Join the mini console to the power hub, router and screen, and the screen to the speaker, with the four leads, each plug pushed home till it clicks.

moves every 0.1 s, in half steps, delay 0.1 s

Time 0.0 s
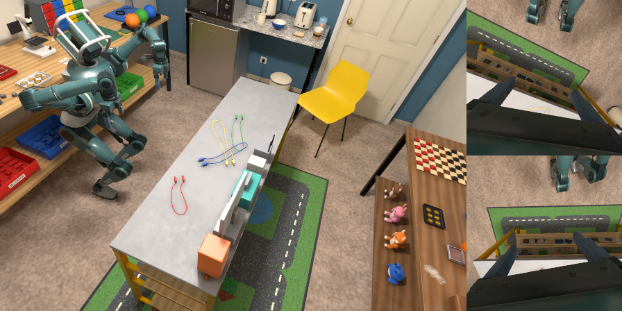C546 R379729513499600500517500599110e310691489 L422724596501600500516500599110e389682661

hold
B501499500
B504496499
B509492497
B513488495
B517484494
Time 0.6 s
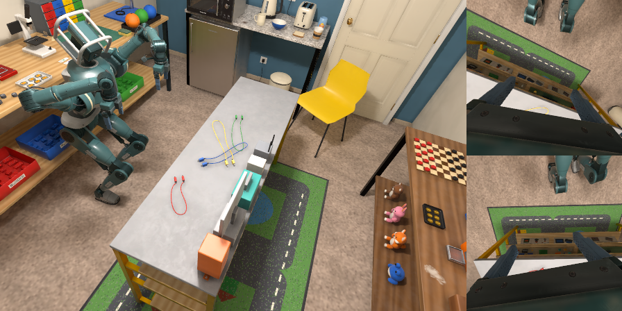C546 R381729510499600500517500598110e312691485 L424724592501600500517500599110e392682657

B521481493
B525478492
B528474490
B531471489
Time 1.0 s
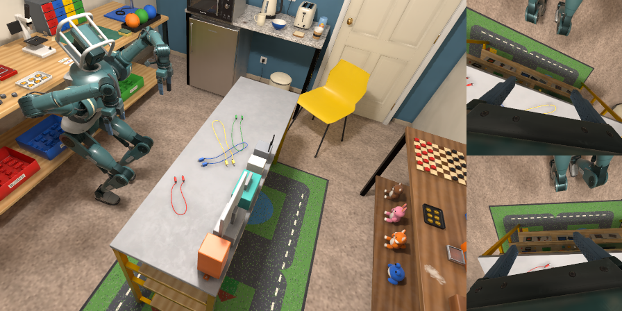C546 R386729498499600500520500598110e317691474 L432724580501600500519500598110e402682644

B534468488
B536466488
B538465487
B540463486
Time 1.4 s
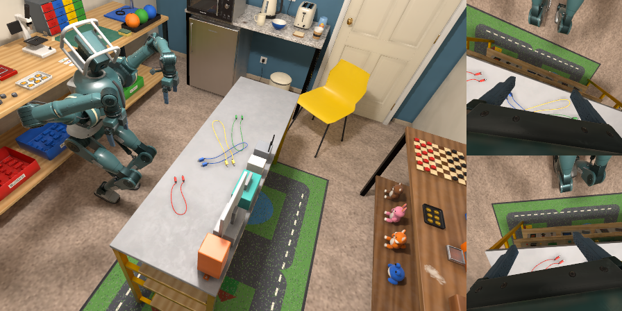C546 R394729479499600500523500597110e325691457 L443724559501600500523500597110e415682624

B541462486
B542461486
B542461485
B542461485
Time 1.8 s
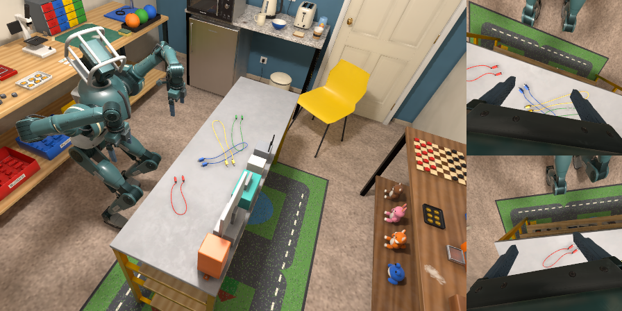C546 R402729459499600500527500596110e331691442 L453724537501600500526499596110e427682606

B542461486
B541462486
B540463486
B538465487
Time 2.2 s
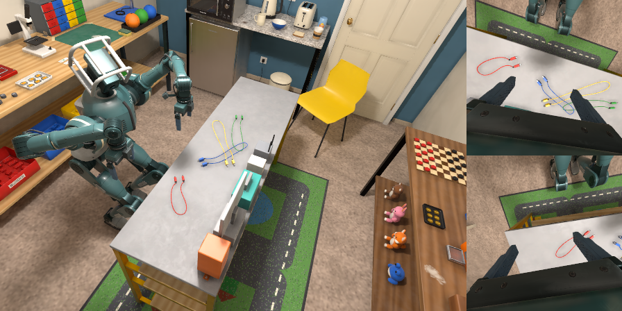C546 R410729435499600500531500595110e339691422 L465724511501600500530499595110e441682581

B536467488
B533469489
B530472490
B527475491
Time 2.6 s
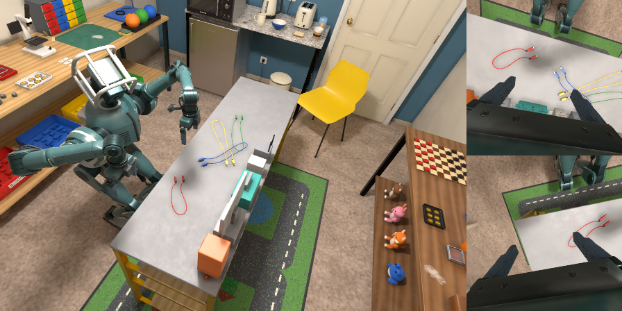C546 R417729412499600500535500594110e345691400 L475724486501600500534499594110e455682554

B523479492
B519482493
B516485494
B512489496
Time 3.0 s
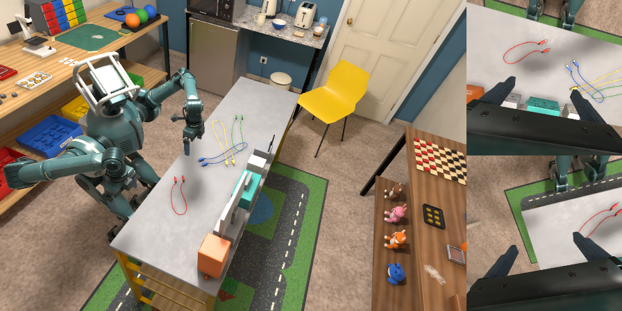C546 R420729400499600500537500593110e348691390 L480724472501600500537499593110e461682542

B508493497
hold
hold
hold
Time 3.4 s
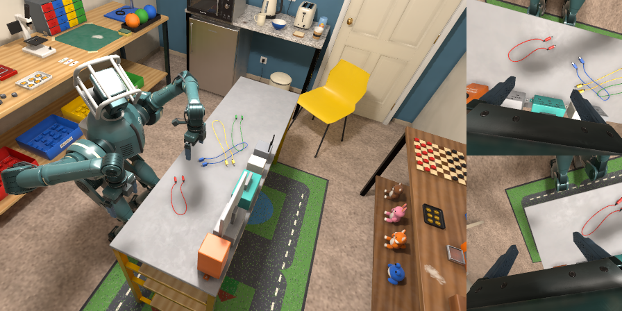C546 R421729396499600500538500593110e349691388 L481724467501600500537499593110e463682539

L506506508500492503460
L514514520503480506460
L527524538503462511460
L538532552503446514500
